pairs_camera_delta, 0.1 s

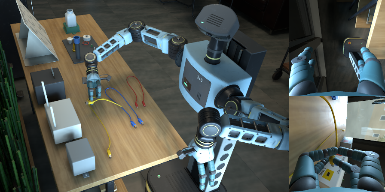R -233 16 1442, 18 89 -42, 20 -45 -87, 0, tips 19 -4 109, 19 8 109, -19 -4 123, -19 -25 132. L 174 246 1014, -7 77 64, -42 -60 68, 112, tips 19 66 131, 19 -66 131, -19 -66 131, -19 66 131. Base. Camera 1863, 7 -77 -64

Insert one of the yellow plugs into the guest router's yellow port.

R: position x=-29 y=+18 z=+8 rotation rx=-1.1 ry=+3.1 rz=-0.7 thumb thumb_x=+0 thumb_y=+2 thumb_z=-2 index index_x=+0 index_y=-3 index_z=-2 middle middle_x=+0 middle_y=-9 middle_z=-5 ring ring_x=+0 ring_y=+19 ring_z=-6 | L: position x=+0 y=+0 z=+0
